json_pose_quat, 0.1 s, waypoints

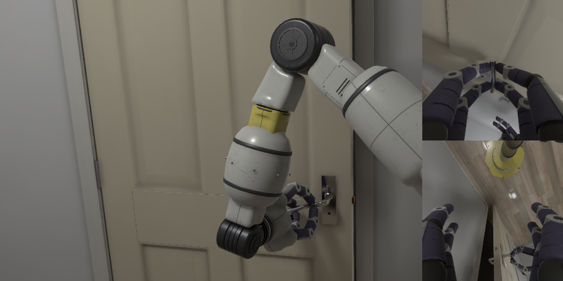R 398 244 1179, 0 0 -100, -83 56 0, 202, tips 29 -117 235, 29 116 235, -29 116 235, -29 -116 235. L 518 677 1003, 86 -49 -18, 32 23 92, 9, tips 29 18 234, 29 -16 234, -29 -15 234, -29 17 234. Camera -1274 765 1810, 95 8 -31, 6 -100 -7
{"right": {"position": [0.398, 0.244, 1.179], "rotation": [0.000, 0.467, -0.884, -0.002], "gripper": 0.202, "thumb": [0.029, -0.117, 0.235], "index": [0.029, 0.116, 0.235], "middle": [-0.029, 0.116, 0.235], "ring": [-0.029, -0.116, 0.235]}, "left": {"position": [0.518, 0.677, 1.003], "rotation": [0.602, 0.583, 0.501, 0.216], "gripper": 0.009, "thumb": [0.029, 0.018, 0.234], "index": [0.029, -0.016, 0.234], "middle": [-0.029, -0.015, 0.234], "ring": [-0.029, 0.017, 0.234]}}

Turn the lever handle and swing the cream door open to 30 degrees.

{"right": {"rotation": [0.000, 0.467, -0.884, 0.000]}, "left": {"position": [0.451, 0.706, 1.012], "rotation": [0.585, 0.622, 0.466, 0.232], "gripper": 0.000, "thumb": [0.029, -0.009, 0.221], "index": [0.029, 0.021, 0.214], "middle": [-0.029, 0.025, 0.212], "ring": [-0.029, -0.022, 0.213]}}
